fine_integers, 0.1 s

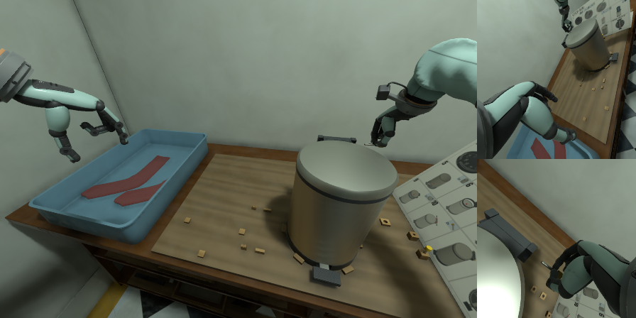R 668 -197 1073, -25 11 -96, 97 -4 -26, 0, tips 15 31 90, 16 44 92, 5 37 56. L 383 330 1184, 0 0 -100, -86 51 0, 41, tips 13 -3 104, 13 -76 106, 5 -37 62. Base. Camera 183 25 1333, 79 24 -56, 26 -96 -5
66804,-19710,107275,-20974,-19792,1571,0,1490,3145,9010,1618,4402,9183,527,3652,5609,38282,32986,118351,15613,-27229,-5,4085,1270,-292,10435,1314,-7597,10550,501,-3677,6225,0,0,0

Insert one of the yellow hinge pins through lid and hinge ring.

66956,-19190,107331,-21040,-19559,1323,0,1535,3458,8872,1664,4099,9016,524,3653,5599,38278,32982,118351,15610,-27229,-14,4050,1260,-293,10431,1384,-7597,10550,503,-3678,6235,-1,0,0
